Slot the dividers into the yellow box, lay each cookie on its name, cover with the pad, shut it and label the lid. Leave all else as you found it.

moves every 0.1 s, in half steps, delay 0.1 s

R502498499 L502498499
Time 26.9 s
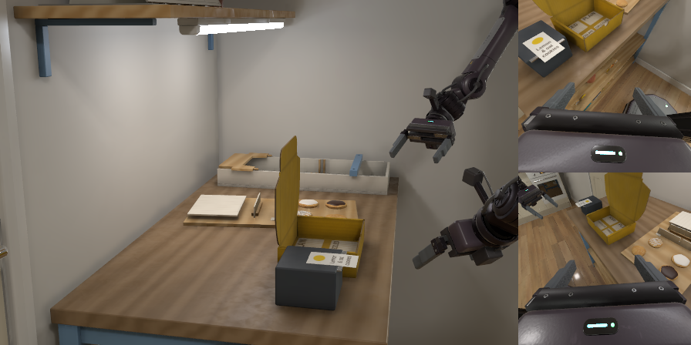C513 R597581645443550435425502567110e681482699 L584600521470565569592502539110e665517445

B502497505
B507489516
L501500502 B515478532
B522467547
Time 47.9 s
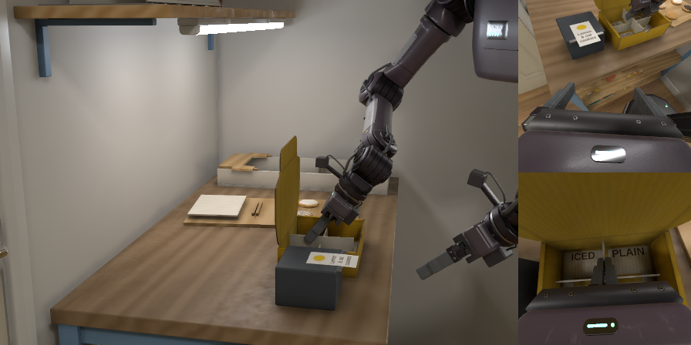C513 R528615588440579514523500597002e580543665 L579601515443565550567502574110e685517481

R500514503
R500512503
R501506502
hold
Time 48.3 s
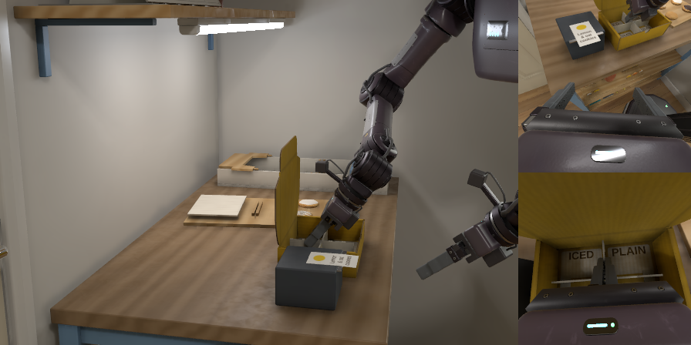C513 R528617588440579514523500597002e580544664 L579601515443565550567502574110e685517481

hold
R500500503
R500498503500500500516
R498498504
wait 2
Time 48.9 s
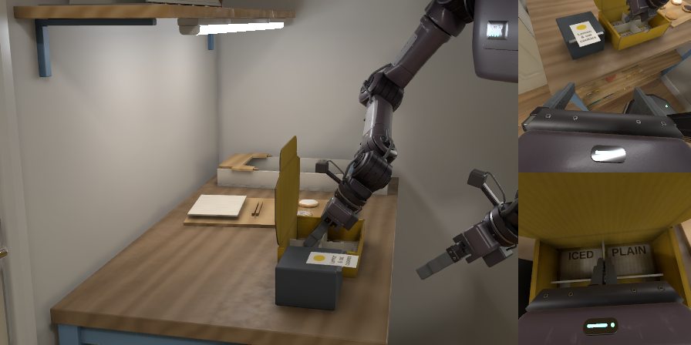C513 R528617588440579514523500597002e580544664 L579601515443565550567502574110e685517481

hold
hold
R501494502
R504472502
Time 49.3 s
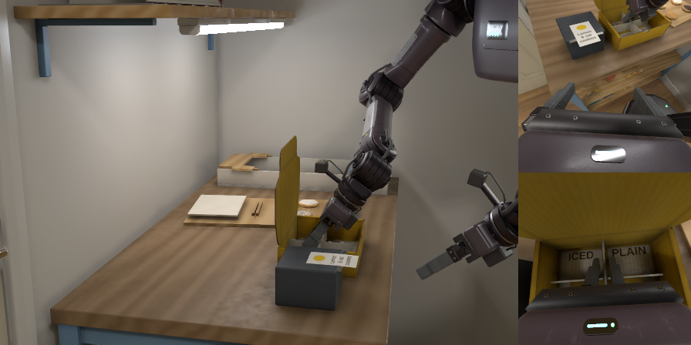C513 R528617588440579514523500597018e580544664 L579601515443565550567502574110e685517481

R507450505500500500540
R507446525500500500540
R510456551499502498538
R513468582499504498500
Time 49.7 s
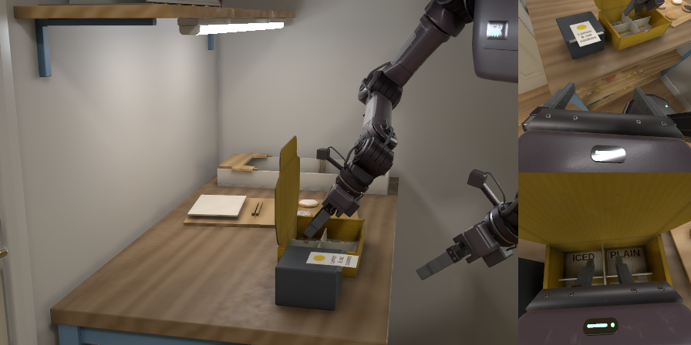C513 R529608591440579514523500597053e581542672 L579601515443565550567502574110e685517481

R515478607499504498500
R515480617499504498500
R514482618500506497500
R514486618500506497500
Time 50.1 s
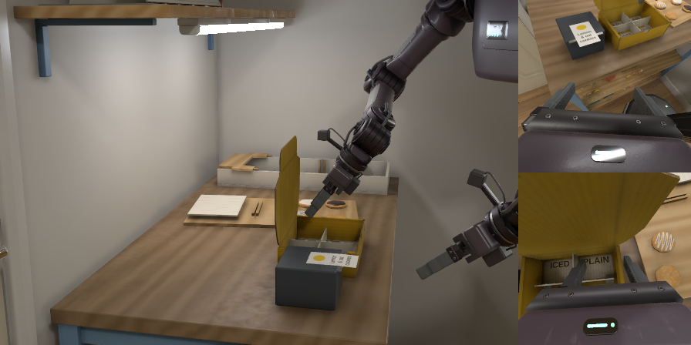C513 R532602614442580515526501597070e591536693 L579600515443565550567502574110e685517481

R514492618499508496500
R512498616499510496500
R512504619499512496500
R509510622498514494500
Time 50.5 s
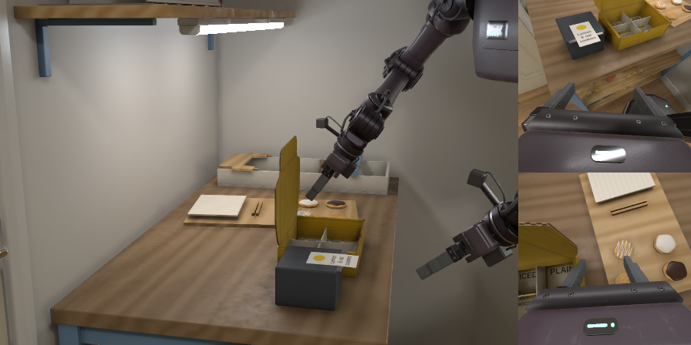C513 R535601640446582517532501595070e609529708 L579600515443565550567502574110e684517481

R508518620498516491500e591498516
R507518616499516493500e582504506
R508516605499514493500e564502502
R505510579499512496500e540500498
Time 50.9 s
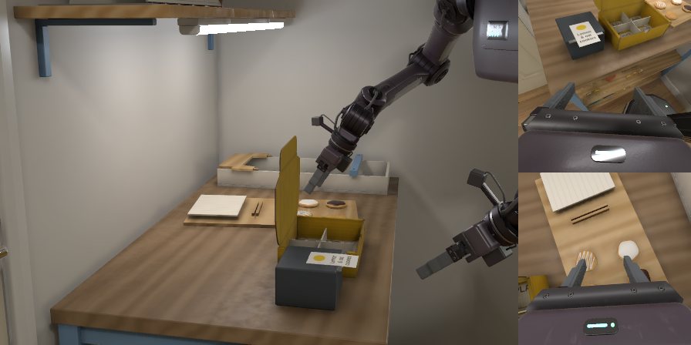C513 R536605665453586521541500591070e627529710 L579600515443565550567502574110e684518480

R503506552500508497500
R503502526
R502500509500502500500
hold
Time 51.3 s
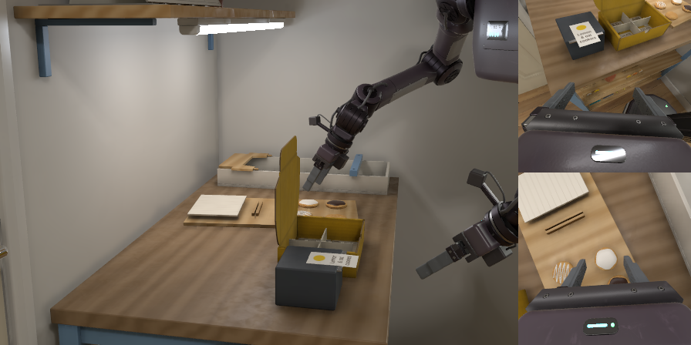C513 R537606675456587523546500589070e630528710 L579600515443565550567502574110e684518481

hold
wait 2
R498500501
hold
hold
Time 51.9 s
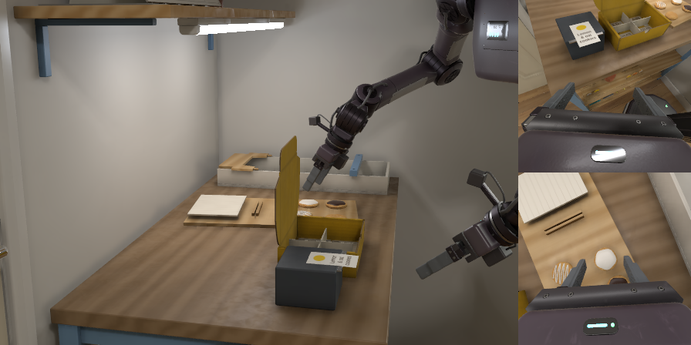C513 R537607675456587523546500589070e630528710 L579600515443565550567502574110e684518481

hold
R498516501
R495534504
R494538505
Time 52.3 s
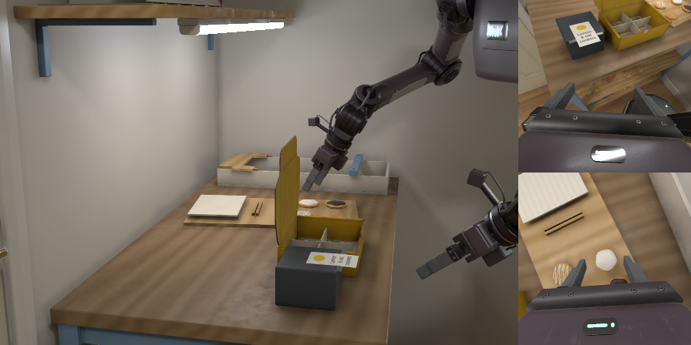C513 R536609675456587523546500589070e628528710 L579600515443565550567502574110e684518481

R494536505
R494532505
R495526504
R498514501
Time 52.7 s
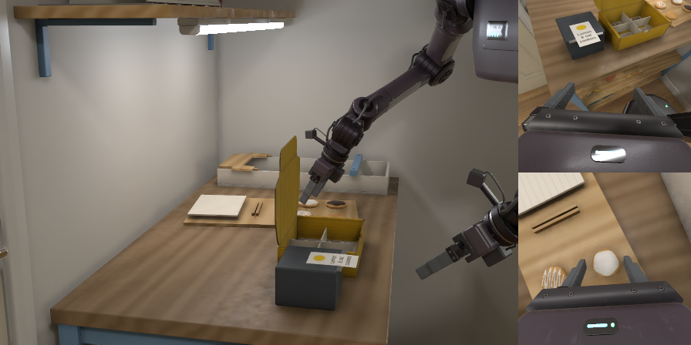C513 R534617676456587523546500589070e624529710 L579600515443565550567502574110e684518481

hold
hold
R503498500501500502496
hold
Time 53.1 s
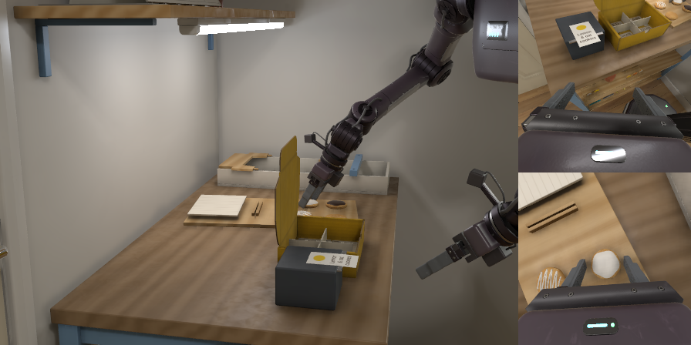C513 R534618676456587523546500589070e623529710 L579600515443565550567502574110e684518481

R501500502
hold
R503498500500500500496
R503498500
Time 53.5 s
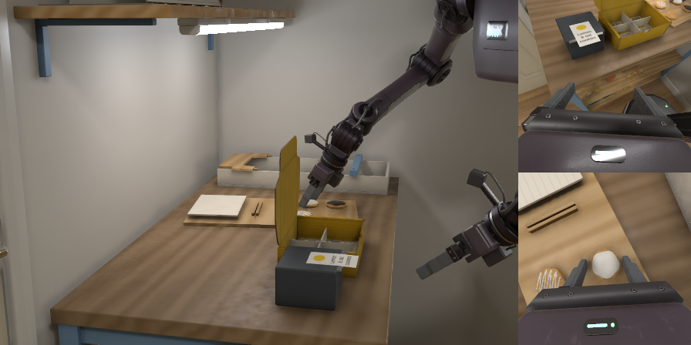C513 R534619676455586523546500589062e623529710 L579601515443565550567502574110e684518481

R501498502500500500496
hold
R502500499500500500496
hold
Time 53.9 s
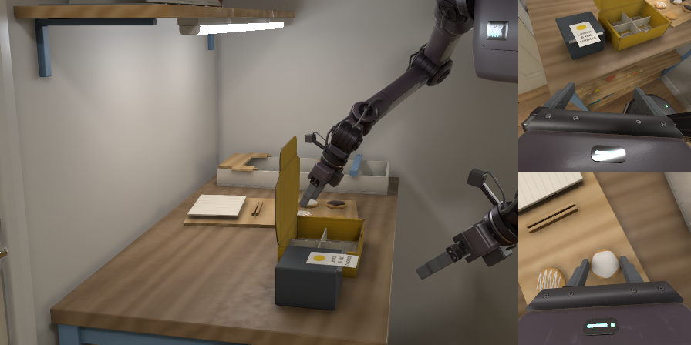C513 R534618676455586524546500589057e623529710 L579600515443565550567502574110e684518481

R503500500
hold
R501500502500500500496
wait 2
R503478497
R503458487497500500500
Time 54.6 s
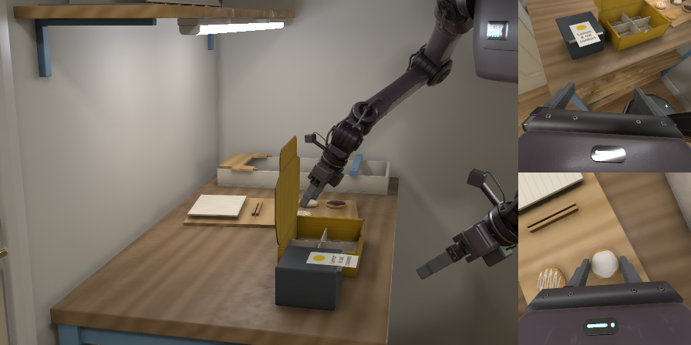C513 R534618676456586524546499589056e624528710 L579601515443565550567502574110e684518481

R506458459497498500500
R509466428500494500500e495522484
R511470403500490500500e481526480
R512470392500488500500e470528476
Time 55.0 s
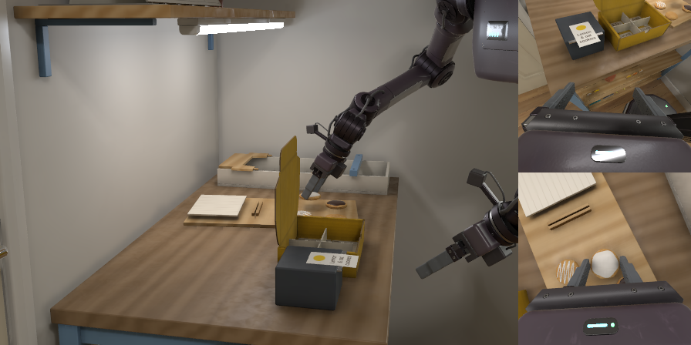C513 R535610664455587521543500590056e623532707 L579600515443565550567502574110e684518481

R513470389500488500500
R513472389500488500500
R507476388500488500500
R503480387498490501500
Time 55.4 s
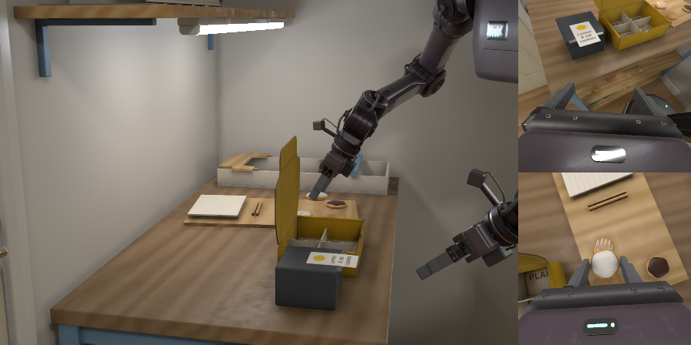C513 R538603640453587518535500594056e613538700 L579600515443565550567502574110e684518481

R495490386498490501500
R487500386499492498500
R480506387499494498500
R476512388498494501500
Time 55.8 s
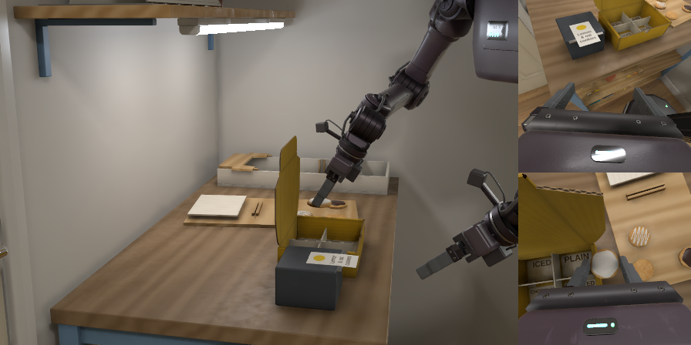C513 R536602614453587514529500596056e599546684 L579601515443565550567502574110e684517481

R473514391498494501500
R474514392499494498500
R476512398
R478512407498496501500
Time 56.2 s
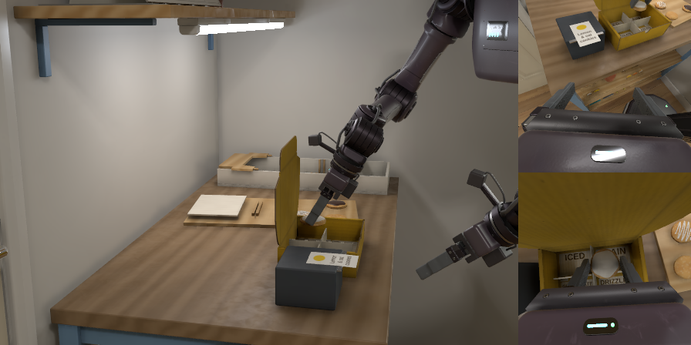C513 R529606589452587513525499597056e588549663 L579601515443565550567502574110e685517480

R482508430498496501500
R489504458
R495502481
R500500497
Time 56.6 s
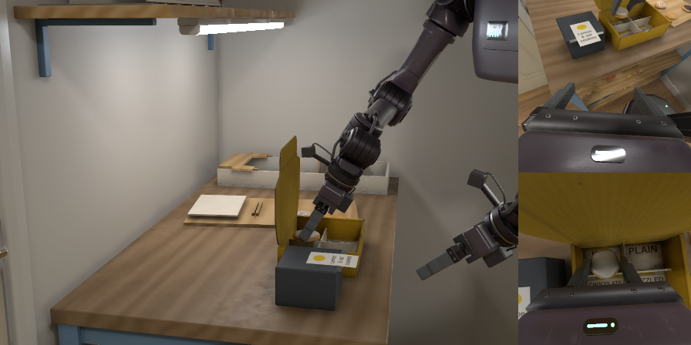C513 R526608575452587512523500597056e584548653 L579601515443565550567502574110e685517480

R503498503498498501500
hold
hold
hold
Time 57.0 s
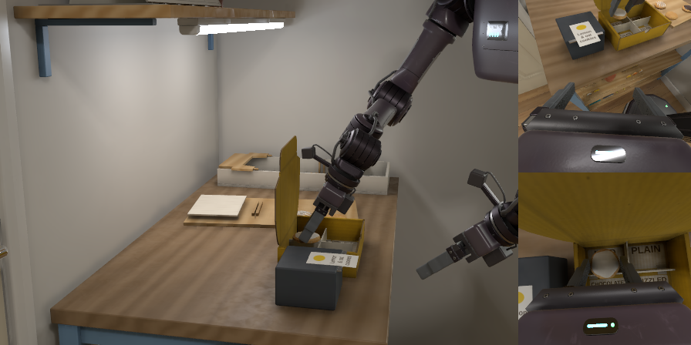C513 R526608575451587511522500597056e584548654 L579601515443565550567502574110e685517480

hold
R500498503
R499498506
hold
hold
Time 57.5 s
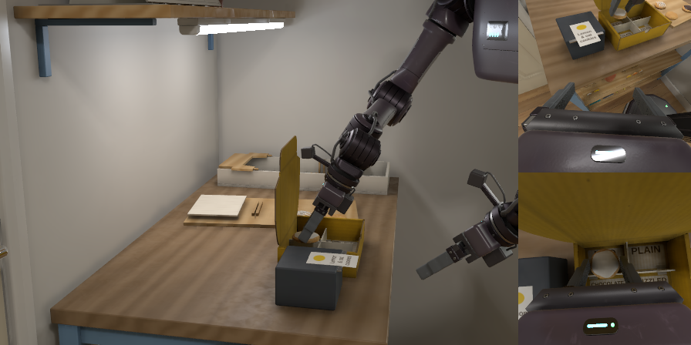C513 R525608576451587511522500597056e584548654 L579601515443565550567502574110e685517480

hold
R491516505
R481534508
R484540508
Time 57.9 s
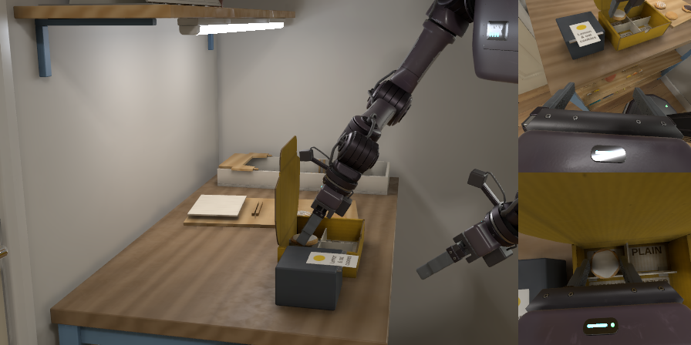C513 R523611576451587511523500597056e583547653 L579601515443565550567502574110e685517480

R494540505500500500500
R500536503
R500528503500500500510
R501516502500500500508
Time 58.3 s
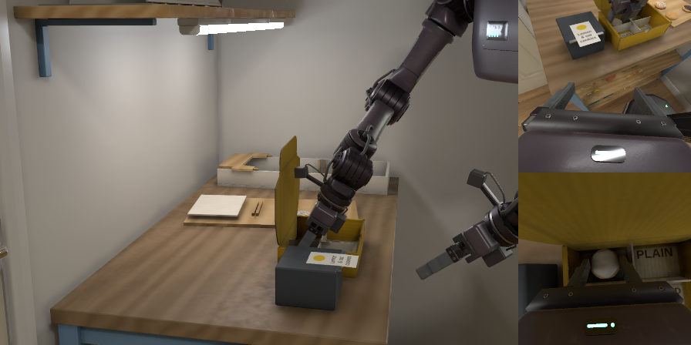C513 R522620576451587511523500597056e582547651 L579601515443565550567502574110e685517480

R503504503
hold
hold
hold
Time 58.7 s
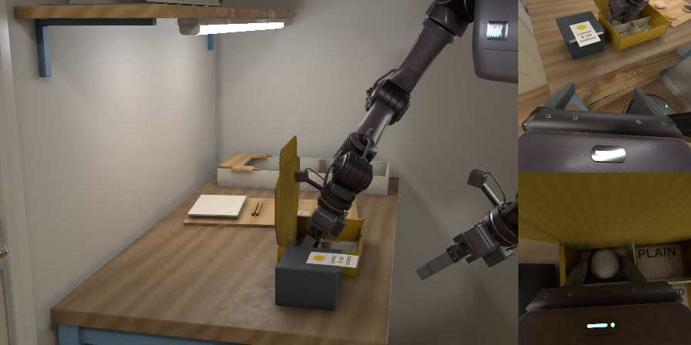C513 R522620576451587512523500597064e582547651 L579601515443565550567502574110e685517480

hold
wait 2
R503472503
R507448505499500498506
R515444521
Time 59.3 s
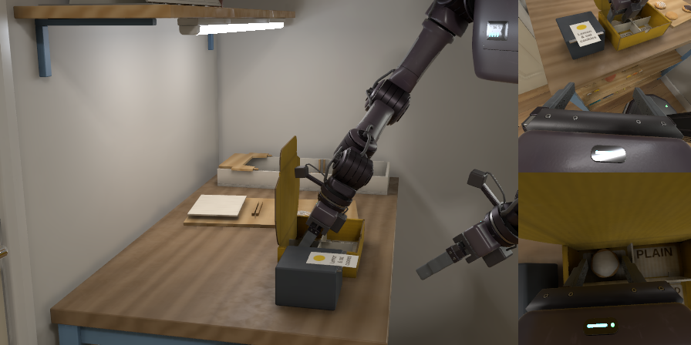C513 R523615577452587511522500597064e583547653 L579601515443565550567502574110e685517480

R521452542500504500500
R531460570500506500500
R542468592500508500500
R546474604500508500500
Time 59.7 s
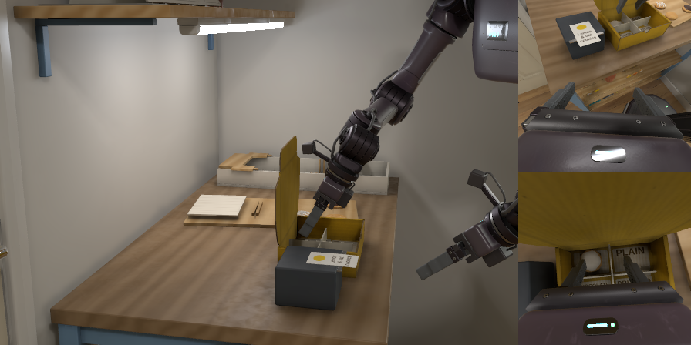C513 R529606590452587513526500597070e589549667 L579601515443565550567502574110e685517480

R547480606500508500500
R547488606501510502500
R547496606501510502500
R547504606502510499500
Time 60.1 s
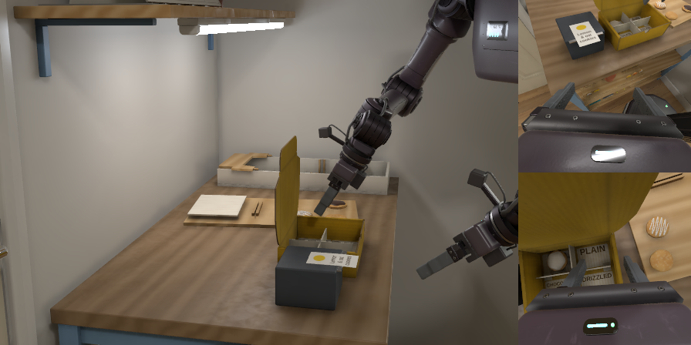C513 R540603613452587516532501595070e600544688 L579600515443565550567502574110e685517480

R546510604502508499500
R544514598500508500500
R539516589500508500500e527442565
R530512568500506500500e521456545
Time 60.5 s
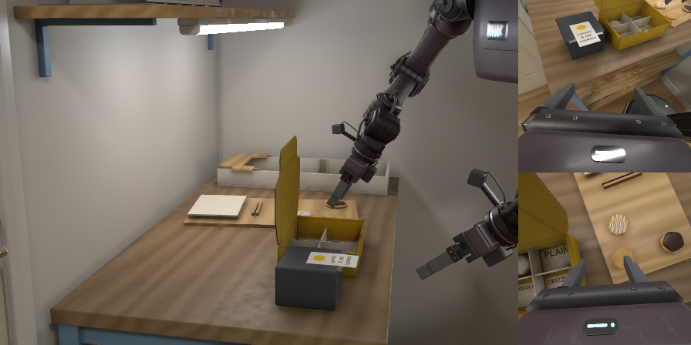C513 R549605635454587519538500592070e608532705 L579600515443565550567502574110e684517481

R521508545e510470528
R511502522
hold
hold
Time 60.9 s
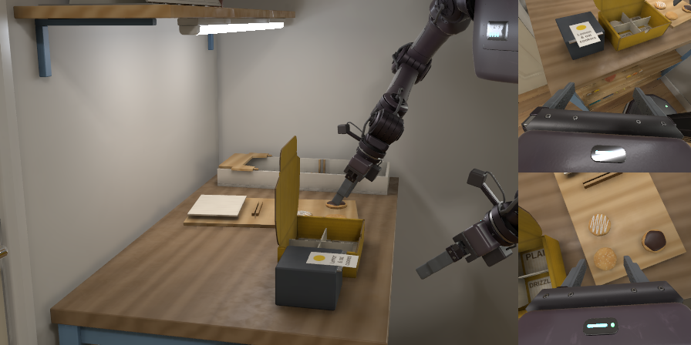C513 R552606641454587519539500592070e609527709 L579600515443565550567502574110e684518481

R502500499500502500500
R503500500
R501502502
R497518503
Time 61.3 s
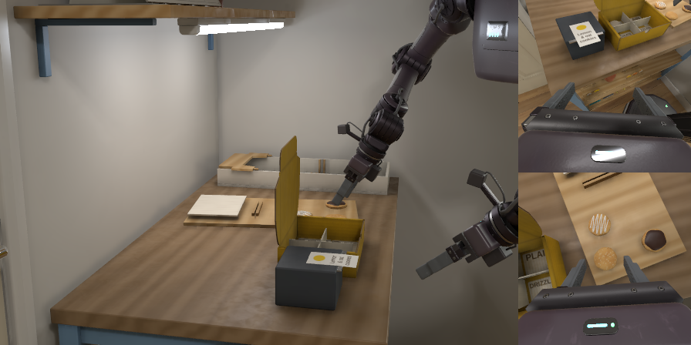C513 R552607641454587520540500592070e609528709 L579600515443565550567502574110e684518480

R493534504501498502500
R489538506
R489536506
R495534504
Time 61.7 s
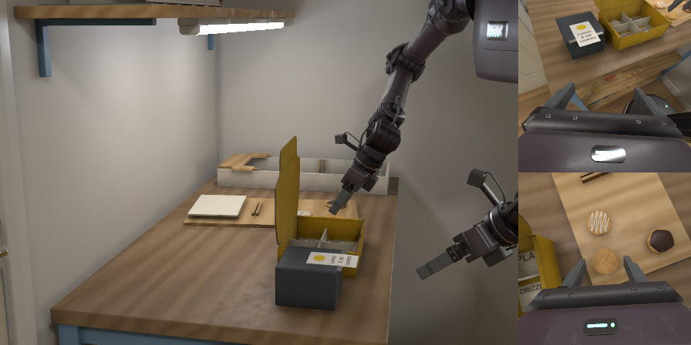C513 R550615641454586520539500592070e604528707 L579601515443565550567502574110e684518480

R495528504
R497516503
hold
hold
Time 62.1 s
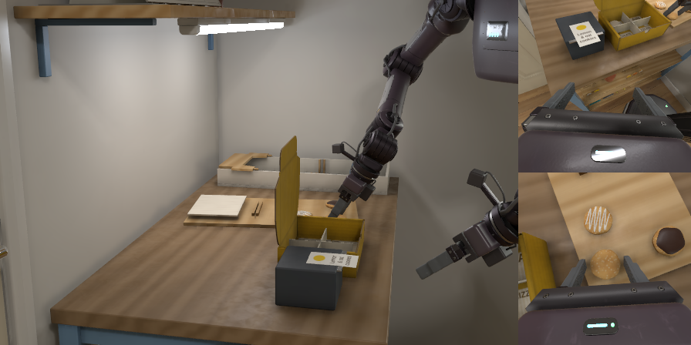C513 R549619642454586520539500592070e602529706 L579600515443565550567502574110e685518480

R503498500500500500496
hold
hold
hold
R501500502500500500496
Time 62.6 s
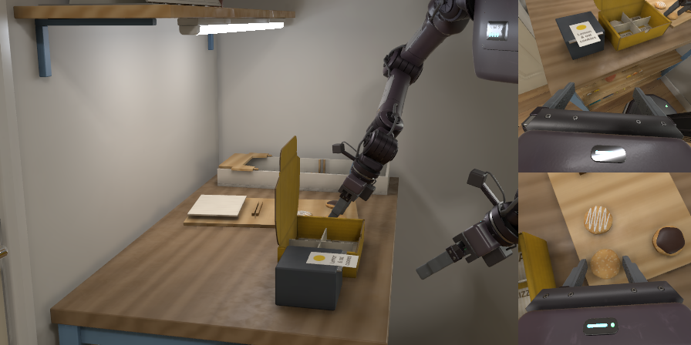C513 R549619642454586520539500592066e603529706 L579601515443565550567502574110e685518480

hold
R501498502500500500496
hold
R501500502500500500496
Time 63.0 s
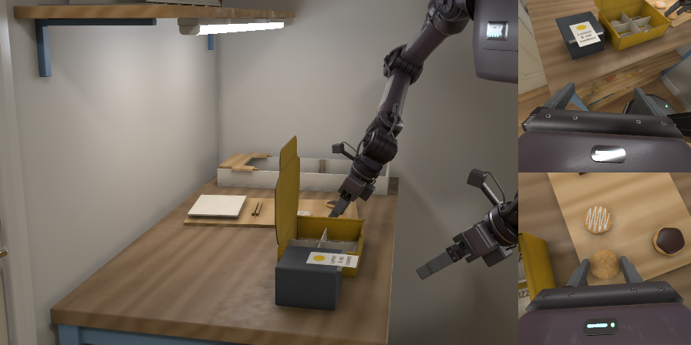C513 R549618642454586520539500592057e603529706 L579600515443565550567502574110e685518480

hold
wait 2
R502474499500500500496
R498446494
R491434476500496500500
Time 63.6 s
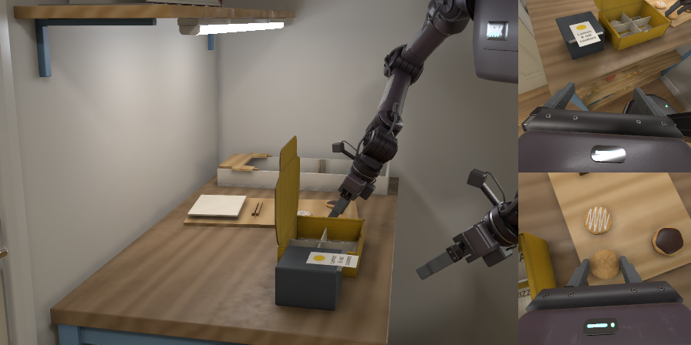C513 R549615641454587520539500592056e605529707 L579601515443565550567502574110e684518480

R482438453500494500500
R468456426500492500500
R459476402500488500500
R454484390498486501500
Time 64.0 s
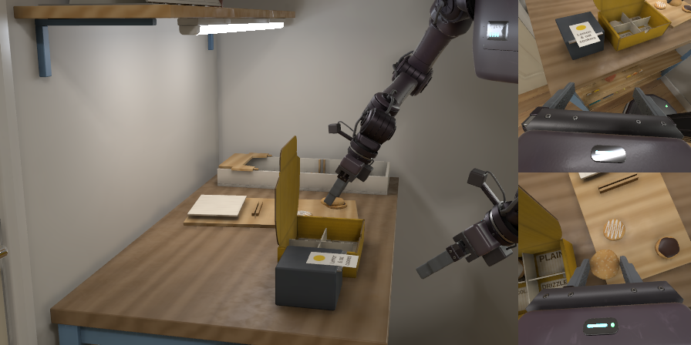C513 R543604629453587517534500594056e606540696 L579600515443565550567502574110e684518480

R454488390498486501500
R463498407500488500500
R473510429498490501500
R482524455
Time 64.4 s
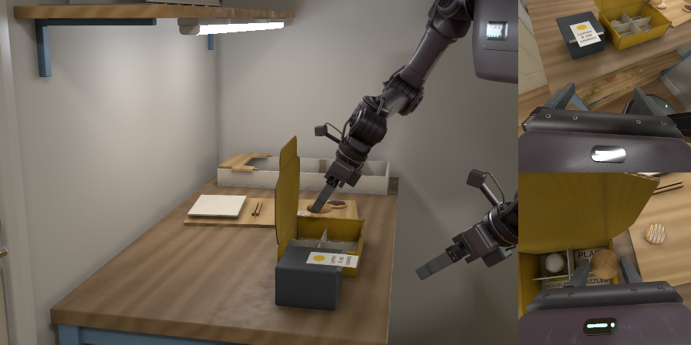C513 R534603606452587513525499597056e595547680 L579601515443565550567502574110e685517480

R489532478497496500500
R496522493
hold
R503500503500500500500
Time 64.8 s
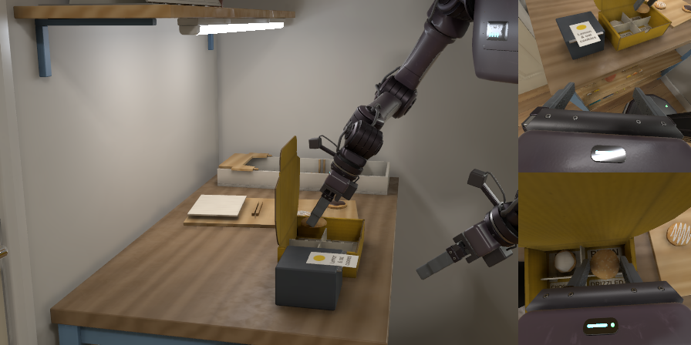C513 R531608601451587511522501597056e592546678 L579601515443565550567502574110e685517480

hold
R500502503
R490516503
R483532504501500502500
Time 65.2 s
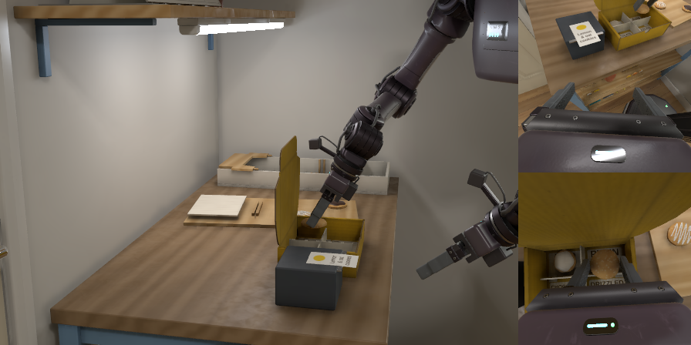C513 R531609601451587511522500597056e592546677 L579601515443565550567502574110e685517480

R484538503
R493540504e493500488
R500536503
R504528502500500500510
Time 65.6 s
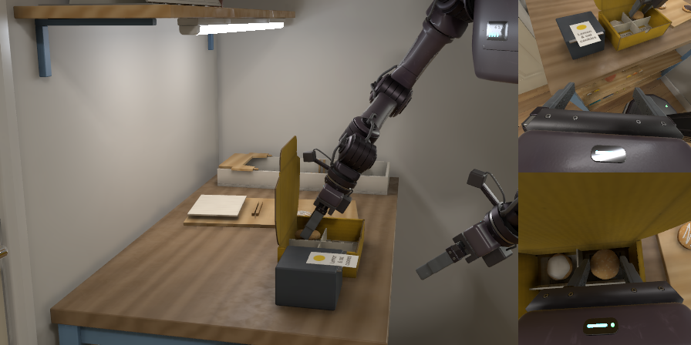C513 R528617601451586512523500597056e589546675 L579601515443565550567502574110e685517480

R501514502500500500508
hold
hold
hold
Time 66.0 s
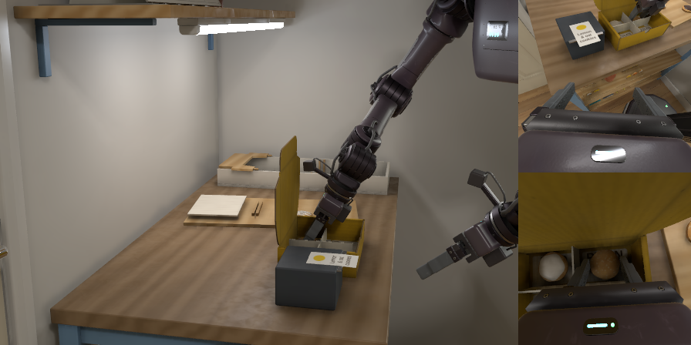C513 R528620601451586512522500597057e589546675 L579601515443565550567502574110e685517480

hold
hold
hold
hold
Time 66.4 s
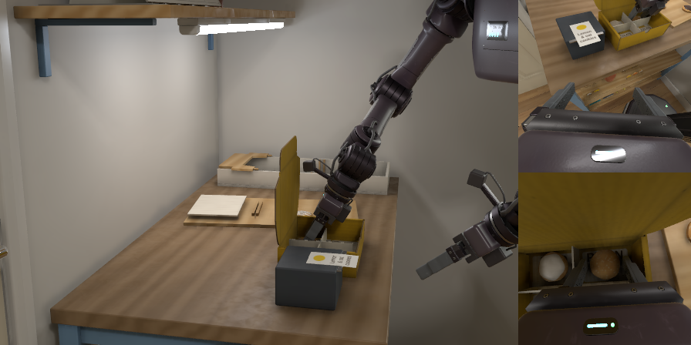C513 R528620601451586512522500597064e589546675 L579601515443565550567502574110e685517480

hold
hold
R504470502
R508442501500502500506
R517426499500516500500
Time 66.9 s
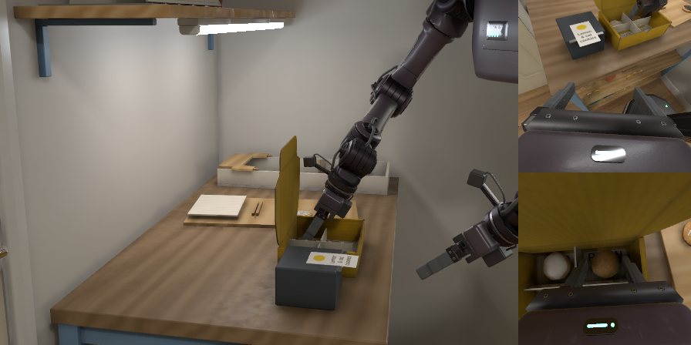C513 R529614601451586512523500597064e590546676 L579601515443565550567502574110e685517480

R528424500500528500500
R532444520500528500500
R531472547500522500500
R532494580500514500500
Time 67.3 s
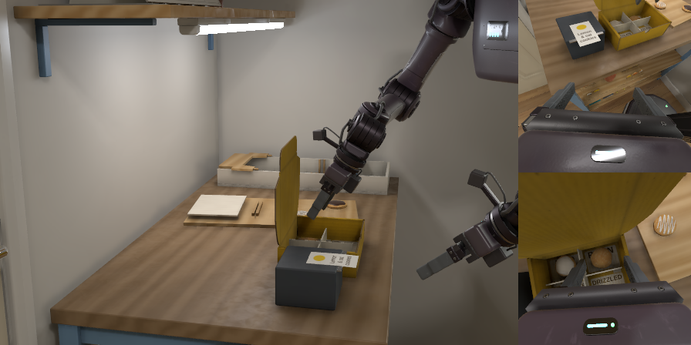C513 R535602605454587520541500591070e596548677 L579601515443565550567502574110e685517480

R533504607500508500500
R536508617500504500500
R536508617500504500500
R535506616500504500500
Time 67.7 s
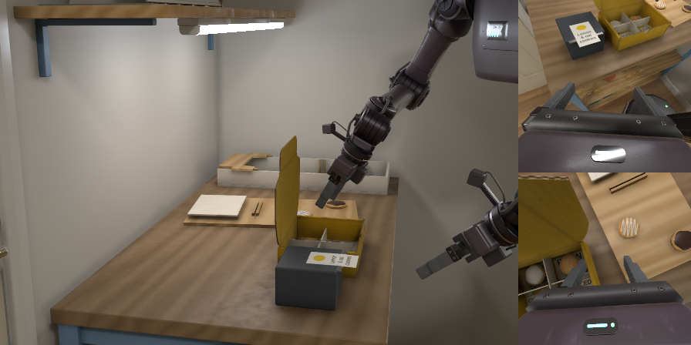C513 R543603630455587522545500589070e608540697 L579600515443565550567502574110e685517480

R535508613500504500500
R535508613501504502500
R537508615501504502500e552424561
R534508612502504499500e553428550
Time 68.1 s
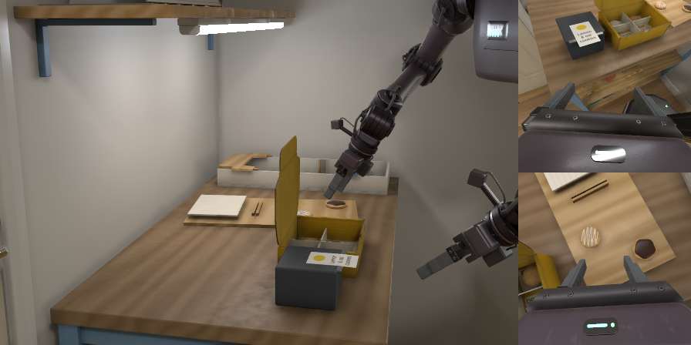C513 R550605654455586523547501588070e620525713 L579601515443565550567502574110e684518481

R534508602502504499500e540430540
R526504577
R519502552500502500500
R509500526
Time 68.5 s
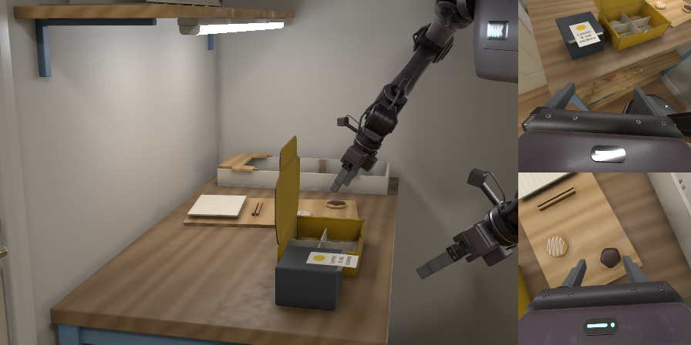C513 R555606671456587524549501587070e627512719 L579600515443565550567502574110e684518481

hold
hold
R503500500
hold
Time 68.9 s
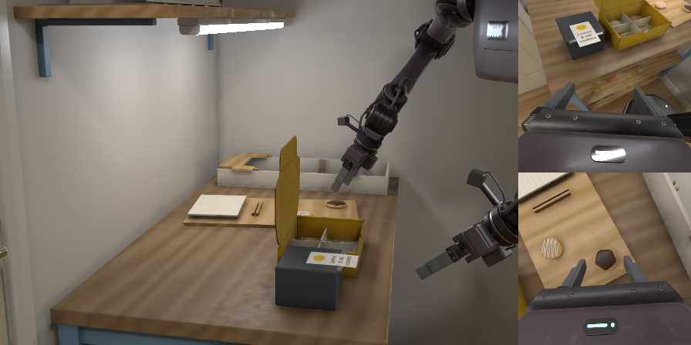C513 R556606672456587524549500587070e627511720 L579600515443565550567502574110e684518481

R503510503501502502500
R498526504501504502500
R495536507
R494540505
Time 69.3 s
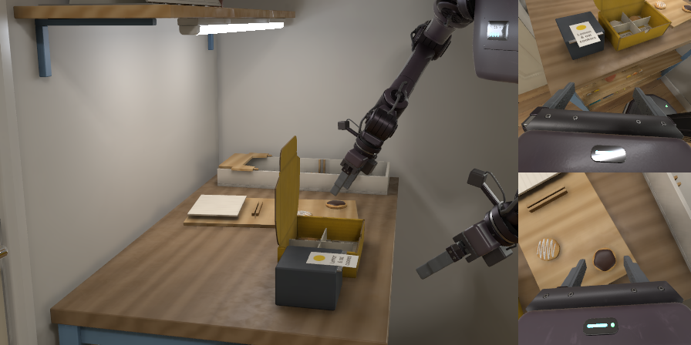C513 R555611673456586526551500586070e623513719 L579600515443565550567502574110e684518481

R494538505
R497532505
R498520504
R501508502
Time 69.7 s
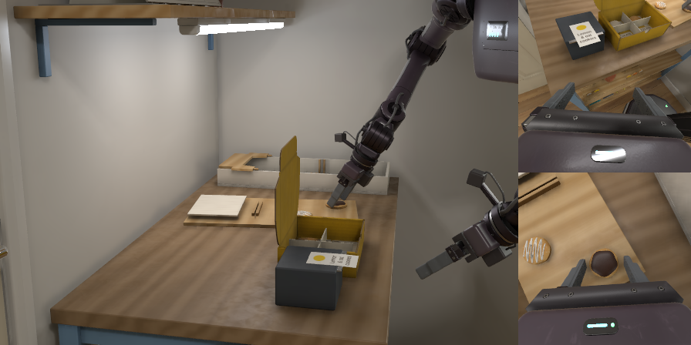C513 R554618674456586526551500586070e621516717 L579600515443565550567502574110e684518481

hold
hold
R500498500500500500496
hold
hold
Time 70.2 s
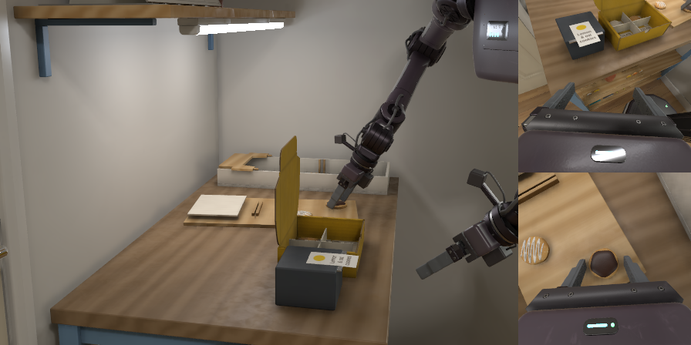C513 R553619674456586525551500586070e621516717 L579600515443565550567502574110e684518481

hold
hold
R503500500500500500496
hold
